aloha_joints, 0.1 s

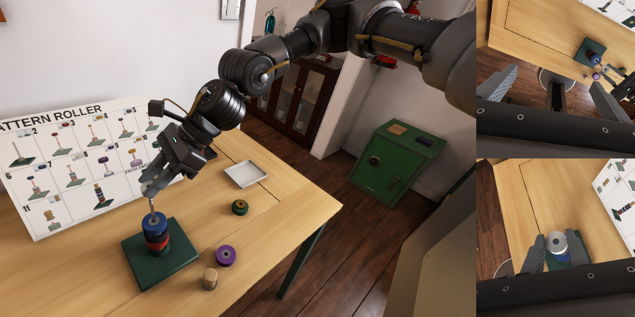R joints 93 37 -114 115 -23 -9 -91, 519 -68 243, 24 66 -71, 94 -34 0, 30. L joints 136 8 -128 77 -74 50 150, 572 160 513, 0 0 -100, 0 -100 0, 110. Torso joints 847. Camera 205 89 582, 45 -64 -62, -76 -64 11
[2.366, 0.138, -2.232, 1.338, -1.288, 0.878, 2.626, 1.00, 1.615, 0.650, -1.995, 2.003, -0.399, -0.162, -1.597, 0.28, 0.847]

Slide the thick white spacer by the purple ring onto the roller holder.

[2.371, 0.133, -2.235, 1.332, -1.291, 0.886, 2.621, 1.00, 1.596, 0.637, -2.011, 1.987, -0.372, -0.173, -1.615, 0.00, 0.844]
